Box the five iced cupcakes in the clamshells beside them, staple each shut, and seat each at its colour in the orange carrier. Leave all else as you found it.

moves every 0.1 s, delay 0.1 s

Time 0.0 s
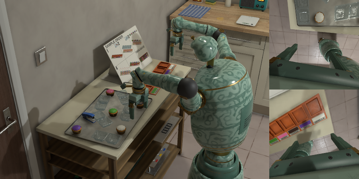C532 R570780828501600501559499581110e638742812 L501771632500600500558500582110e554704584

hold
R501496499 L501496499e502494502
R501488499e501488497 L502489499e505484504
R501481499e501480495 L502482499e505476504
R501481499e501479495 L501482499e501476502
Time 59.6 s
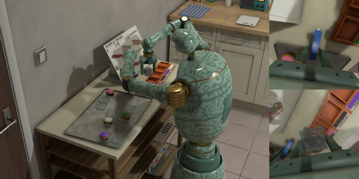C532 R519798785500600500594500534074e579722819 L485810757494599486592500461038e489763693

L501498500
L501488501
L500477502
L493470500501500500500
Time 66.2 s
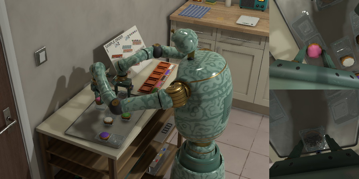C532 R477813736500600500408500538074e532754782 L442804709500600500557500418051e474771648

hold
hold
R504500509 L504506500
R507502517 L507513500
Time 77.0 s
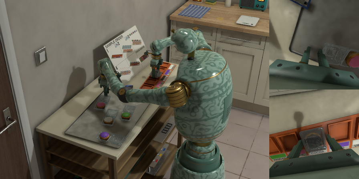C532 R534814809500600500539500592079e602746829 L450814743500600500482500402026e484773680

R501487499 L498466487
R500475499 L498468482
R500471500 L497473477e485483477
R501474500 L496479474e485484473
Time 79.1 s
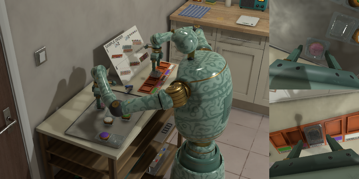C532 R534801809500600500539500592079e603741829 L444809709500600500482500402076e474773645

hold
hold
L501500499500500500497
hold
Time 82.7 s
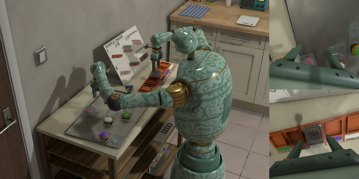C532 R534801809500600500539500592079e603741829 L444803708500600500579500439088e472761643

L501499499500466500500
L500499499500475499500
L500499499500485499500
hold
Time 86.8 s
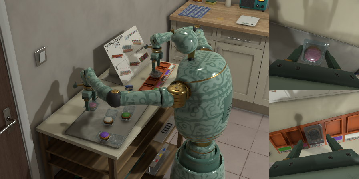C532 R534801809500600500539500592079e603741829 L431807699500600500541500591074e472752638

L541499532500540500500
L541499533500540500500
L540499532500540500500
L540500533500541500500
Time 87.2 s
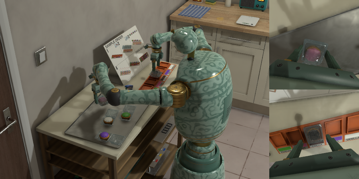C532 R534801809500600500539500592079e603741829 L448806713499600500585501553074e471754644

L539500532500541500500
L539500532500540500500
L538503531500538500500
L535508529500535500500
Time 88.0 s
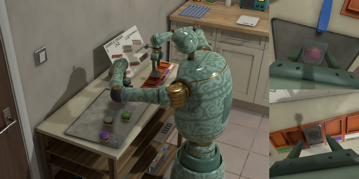C532 R534801809500600500539500592079e603741829 L475812736500600500591500460074e475762664

hold
hold
L504500507
L507500515
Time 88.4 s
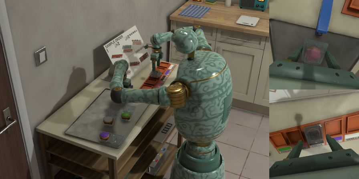C532 R534801809500600500539500592079e603741829 L475814736500600500591500459074e475764664

L507500517
L505500513500499499500
R500499499 L504501508
R499499498500499500500 L504501506500500500510e504504507
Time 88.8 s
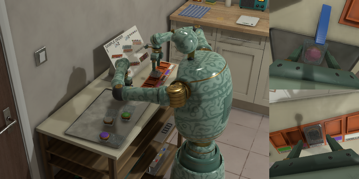C532 R534801809500600500539500592079e603741829 L477814743501600500592499460074e477763670

R494496493500494501500 L502500504
R486494485500487502500
R475495474499477502500
R466498465499469503460 L500500499
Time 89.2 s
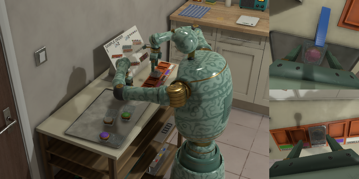C532 R529800804498600500527501596079e600740829 L478814744500600500592500460084e478764672

R461499460499464504460
R461499459498463504460 L501498500
R461499458498463504461 L501488500
R460499458498463505500 L500477497
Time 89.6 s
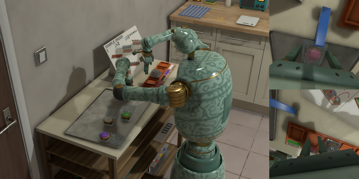C532 R513800788495600496475503597009e582740825 L478814744500600500592500460084e478764672

R460499458499462505500 L495470485
R460499458499463505500 L491471471
R461498458498464504500 L486481458
R464498462498466504500 L483492450
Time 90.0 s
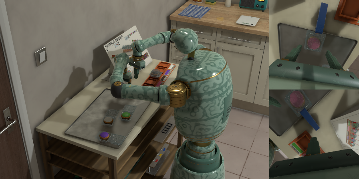C532 R496800770494599490429503570000e562744817 L475802736500600500592500460084e475757666

R472499470499473504500 L481497446
R481499479500482503500 L481497445e495502447
R490499490500491502500 L482497445e499504448
L482498445
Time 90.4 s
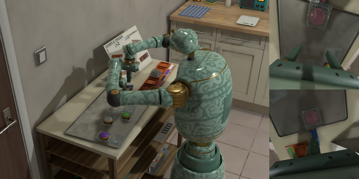C532 R486799759495599487409501541000e549748807 L468801714500600501592500460084e472756645

R500499500 L482498447
L484498450
L487498460
L491499472499500501500
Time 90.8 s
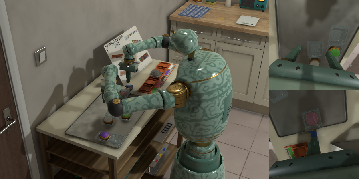C532 R485799758494599486409500541000e548748806 L461800693501600501592500460084e474757624

L495499486
L499499495
hold
hold
R500509500500499500500 L500500500
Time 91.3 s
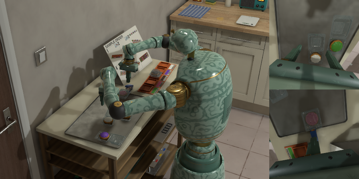C532 R485799758494599486409500541000e549748806 L459800687500600500592500460084e476757618

R499519499
R498521495
R497517493
R498514493
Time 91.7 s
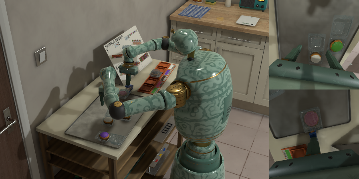C532 R485805758494599486408500540000e548752805 L459800687500600500592500460084e476757618

R498514495
R499515496
R499517496
R500510498
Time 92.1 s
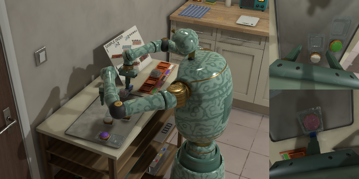C532 R484808756493599487408499540000e547754804 L459800687500600500592500460084e476756618

R501501500
R502493503
R503485504500500500500
R498483495503500499500
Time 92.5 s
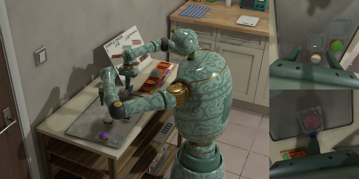C532 R484807757495599487408500540000e547753804 L459800687500600500592500460084e476757618

R492488482505500498500
R488492475506500497500
R488493475507500497540
R490493477506500498540
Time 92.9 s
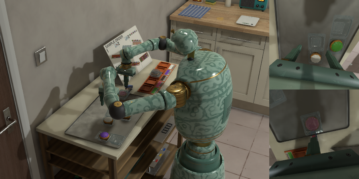C532 R481802751497600493408500540000e541748797 L459800687500600500592500460084e476757618

R491494480505500499540
R495496489503500499540
R499498496501500500539
hold
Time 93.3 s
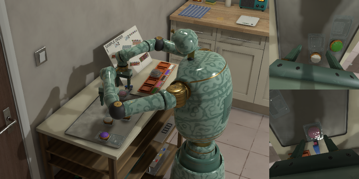C532 R478800743500600500408500540078e535744787 L459800687500600500592500460084e476757618

L501499500
hold
hold
hold
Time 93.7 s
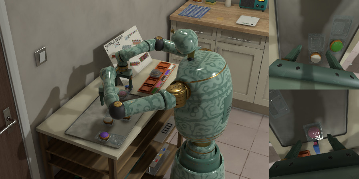C532 R478800743500600500408500540088e535744787 L459800687500600500592500460084e476757618

R499512497
R497524494
R498529495
R499526498501500500500
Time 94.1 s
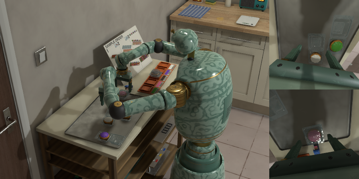C532 R477806741500600500408500540088e534747786 L459800687500600500592500460084e476757618

R500520500
R501512500500500500483
R501505500
hold
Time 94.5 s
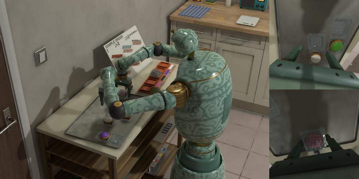C532 R477814741500600500408500540073e534753785 L459800687500600500592500460084e476756618

hold
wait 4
R500499499 L501500501500501500500
R498493494 L507500506500508500500
R496483489 L514501512500517500500
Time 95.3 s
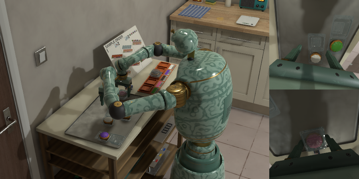C532 R477814741500600500408500540073e534753785 L459800687500600500591500459084e476757618

R497466490 L523501519500527500500
R502454498500503500500e502467498 L529502525500534500460
R518463516500516500500 L532502529500538500460
R534480534500530500500 L533502529501539500460e496513530
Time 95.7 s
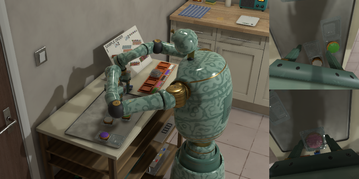C532 R476801738500600500409500541073e533744782 L467801695500600500571500430082e474759624

R544493545500538500500 L533503529501539500475e497515531
R546498547500541499500 L532503529500539500500e498513533
R546500546500542499500 L531503528500538501500e500512535
R547500546500542499500 L530502526501535501500e502511533
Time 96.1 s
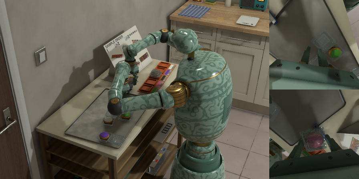C532 R491796755499600501439499580074e547734801 L481802708500600500521500402026e473764638

R547500546499542499500 L524501521501528500500e502510527
R547500546499542499500 L517501515500520500500
R546500545500541499500 L509501507500510500500
R543501542501538499500
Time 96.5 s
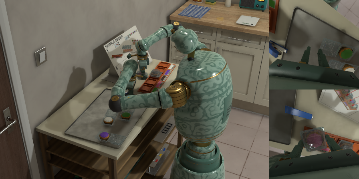C532 R510796774500600500496500600074e568729816 L491803717500600500479500402026e473768649

R532507531500528499500
R519513519500517499500 L500500500500500500500
R509511509500508499500
hold
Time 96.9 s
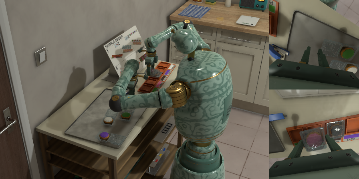C532 R524799787500600500536500593074e585730824 L492803718500600500476500403026e473768650

L500499499
hold
R500502500 L500501499
R500512499 L501512499
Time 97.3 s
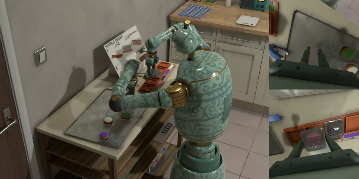C532 R524800788500600500539500592073e585730824 L491803718500600500476500403026e473768650

R500523499501500500500 L502524499
R500528498 L501528499
R501526498 L501525498500501500500
R501519499500500501500 L501515496
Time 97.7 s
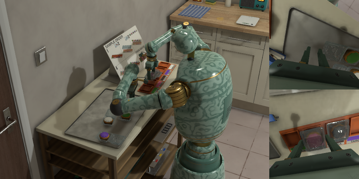C532 R524808788501600501539499592074e583734824 L492811717500600500476500403026e475775649

R501511500500500501505 L500505494
L499499494
L499497494
R500500500 L499485494e497490496
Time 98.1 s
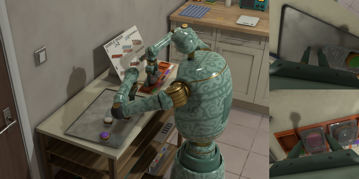C532 R525814788500600501538499592079e582737825 L491815715500600500475500403026e476778647

R500498500 L498472492e494479496
R500487499 L497466488
R500475499 L496469482
R501470499 L495474478
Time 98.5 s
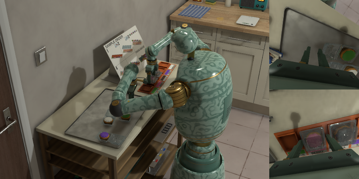C532 R524812788500600501538500592079e583736825 L490806712500600500475500403026e474771644

R501473499 L495479474
R501484500 L493484471
R500494500 L492488469e503484466
L492494468
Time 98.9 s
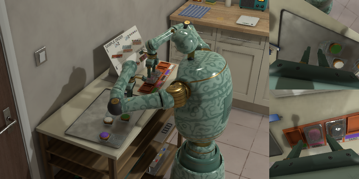C532 R525802787500600501538500592079e585731824 L488796701500600501476501403026e473762633

L492500468499500500514
L493506472
L495512477500500500521
L496518483
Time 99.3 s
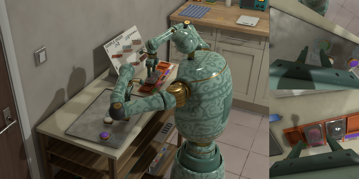C532 R524801787500600501538499592079e585731824 L485796688500600500476500403040e476760619

L497523488500500500518
L497526490
L498524492
L499515494
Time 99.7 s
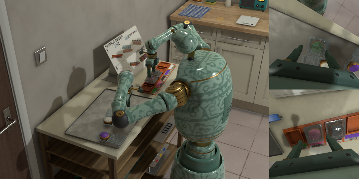C532 R524802788500600501538499592079e585731824 L483805682500600500475501403076e480767612

hold
hold
hold
hold
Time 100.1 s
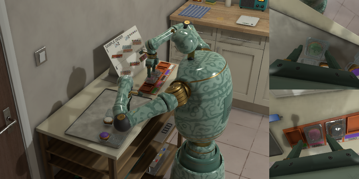C532 R524802788500600501538499592079e585731824 L483809681500600500475500403076e481770610

L501499500500500500482
hold
hold
L500500500
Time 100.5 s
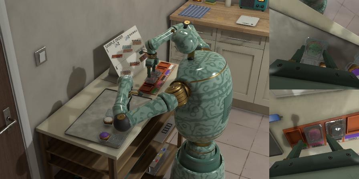C532 R524802787500600501538499592079e585731824 L483809681500600500475500403061e481770610

L500501500
L501503500503500499496
L501506500507500498500
L500507499508500498500
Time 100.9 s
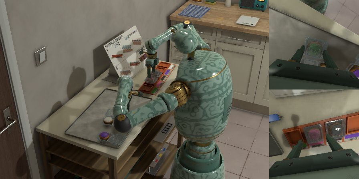C532 R524802788500600501538499592079e585731824 L483810681501600504475504403061e482770609

L500507499506500498500
L500506500504500499507
L500506500
L501505500497500500500
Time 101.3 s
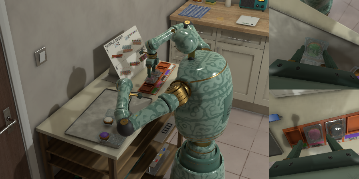C532 R525801787500600501538499592079e585731824 L483810681503599511476511404062e485773605

L501502500493500501500
L500501500493500502500
L500500500494500502540
L500500499495500501540
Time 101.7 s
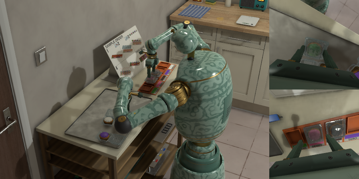C532 R524802788500600501538499592079e585731824 L483811681501600503475503403076e483771608

L500499500498500500513
hold
L501497500
L501485499e498494502
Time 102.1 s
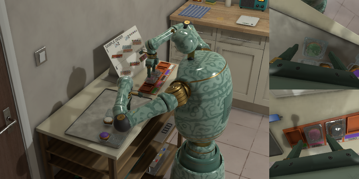C532 R524801787500600501538499592079e585731824 L483811681501600500475500403104e481771610

L501474499500502501500
L501480500500509501500
L500492499500519500500
L500499499500530500500
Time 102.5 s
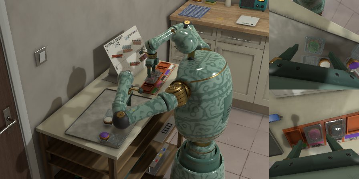C532 R525801788500600501538499592079e585731824 L483803681500600500467500406104e480767611

L500499498500538500484
L500499499500542500500e500504501
L500499499500543500500
L500499499500543501500e500500500
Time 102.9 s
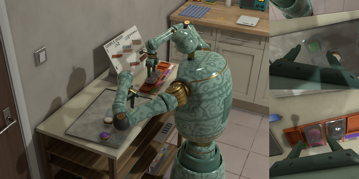C532 R524802787500600501538499592079e585731824 L483803681500600500422500437088e480769611

L500499498500543501500e501496499
L500499498499543500500
L500499498500541500500e501499499
L500499499500533500500
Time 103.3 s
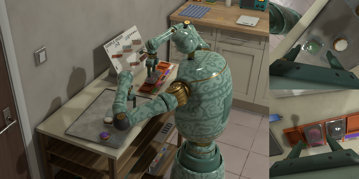C532 R524801787500600501538499592079e585731824 L483803680500600500400500496088e481769611

L500499499500523500500
L501499500500513500500e500499500
hold
hold
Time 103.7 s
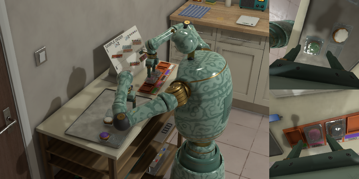C532 R524801787500600501538499592079e585731824 L482802680500600500403500525088e481769611

hold
L500511499
L500522499
L500525500500499501500
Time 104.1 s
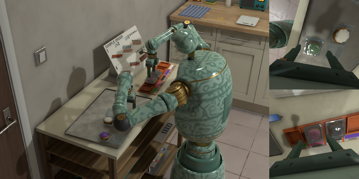C532 R524802788500600501538499592079e585731824 L482805680500600500403501525088e481770611

L500522500
L501516500
L500510500501500500483
L500505500
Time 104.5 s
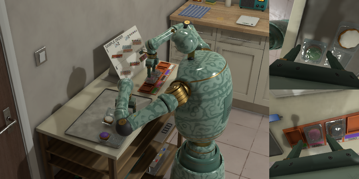C532 R524801787500600501538499592079e585731824 L483814680499600500403500524087e484777610

hold
hold
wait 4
L501499499
L501489499
